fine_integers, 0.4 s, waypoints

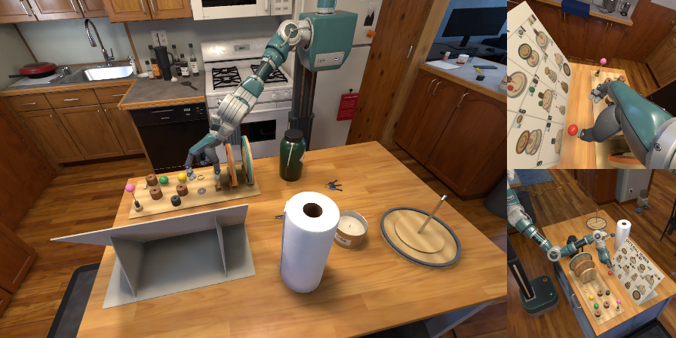R 551 -590 193, 37 -6 -93, -36 -93 -9, 66, tips 15 6 125, 24 87 125, 6 87 126, -10 41 66, -21 39 59. Base. Camera 1122 -534 667, -76 14 -64, 21 98 -4
55137,-58977,19331,-30140,5885,-5894,6613,1516,604,12478,2391,8706,12542,589,8727,12568,-958,4056,6555,-2144,3922,5929,0,0,0

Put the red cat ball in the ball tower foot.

56703,-57465,7318,-29592,9361,-3972,6624,1523,613,12480,2322,8778,12540,585,8746,12570,-967,4061,6511,-2105,3950,5848,3,7,-1
